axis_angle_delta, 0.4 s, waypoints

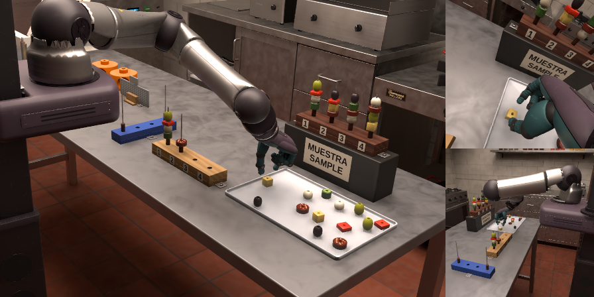R 510 -148 54, 0 21 -98, 100 -2 0, 17, tips 15 24 124, 15 69 125, 6 44 74, -10 40 66, -21 39 60. Base. Camera -319 -1090 657, 54 74 -41, 82 -57 5

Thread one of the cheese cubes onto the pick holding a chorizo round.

position: 0.1 0.0 -2.7; rotation: -0.27 -0.62 -0.73 0.8; gripper: 1.7; thumb: 0.0 0.0 0.0; index: 0.0 0.0 0.0; middle: 0.0 0.0 0.0; ring: 0.0 0.0 0.0; little: 0.0 0.0 0.0
base: 0.0 0.0 0.0
